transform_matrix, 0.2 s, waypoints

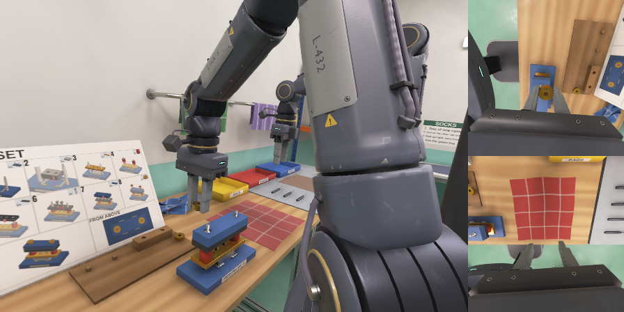R 368 -331 241, 0 1 -100, 0 -100 -1, 50. L 403 49 186, 0 0 -100, 100 -9 0, 27. Base. Camera 87 443 406, 50 -84 -20, -84 -53 9
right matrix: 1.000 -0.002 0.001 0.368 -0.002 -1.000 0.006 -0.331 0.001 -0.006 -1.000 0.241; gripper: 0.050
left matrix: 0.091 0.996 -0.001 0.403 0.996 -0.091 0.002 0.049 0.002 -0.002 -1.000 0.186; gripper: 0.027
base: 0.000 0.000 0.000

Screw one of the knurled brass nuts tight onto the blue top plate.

right matrix: 1.000 -0.002 0.001 0.368 -0.002 -1.000 0.006 -0.332 0.001 -0.006 -1.000 0.241
left matrix: 0.092 0.996 -0.003 0.389 0.996 -0.092 0.000 0.030 0.000 -0.003 -1.000 0.177; gripper: 0.000
